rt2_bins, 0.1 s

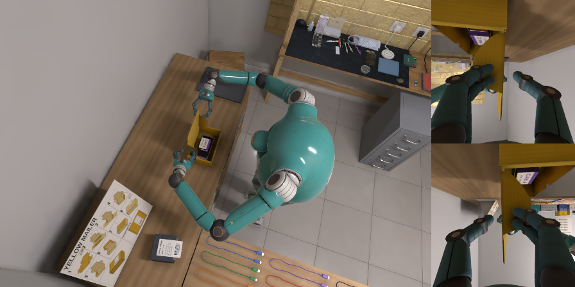R 523 -121 169, 2 89 -46, -100 0 -4, 32, tips 0 -25 146, 12 24 147, -12 23 146. L 509 125 164, 15 -87 -47, 99 15 3, 31, tips 0 26 145, 12 -24 147, -12 -22 146. Base. Camera 199 719 1510, 12 -46 -88, -95 -32 4

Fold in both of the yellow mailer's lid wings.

0 126 134 128 128 128 128 190 128 128 128 128 128 128 128 128 128 128 119 128 128 128 128 189 128 128 128 128 128 128 128 128 128 128 128 128
